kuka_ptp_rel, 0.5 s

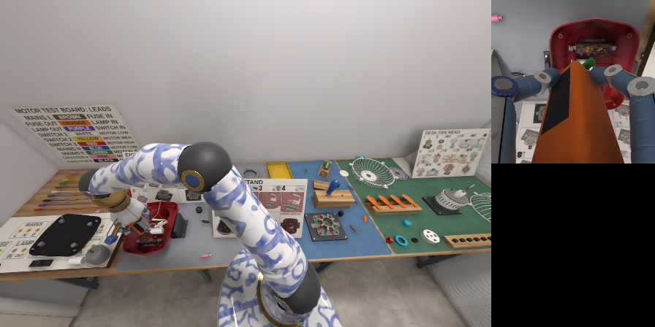R joints -35 37 29 84 -19 63 20, 367 425 1031, 1 0 -100, 67 74 1, 42, tips 0 -25 146, 24 15 146, -28 17 147. Torso joints 586. Base. Head -15 45. Camera 19 130 1612, 68 -18 -71, -26 -97 0

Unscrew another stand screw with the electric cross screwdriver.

PTP_REL {A1 1.17, A2 1.06, A3 -0.40, A4 2.47, A5 -0.19, A6 -3.67, A7 -0.73}
GRIP(26.5)
SET_thumb({thumb_x -0.5, thumb_y -0.9, thumb_z 0.5})
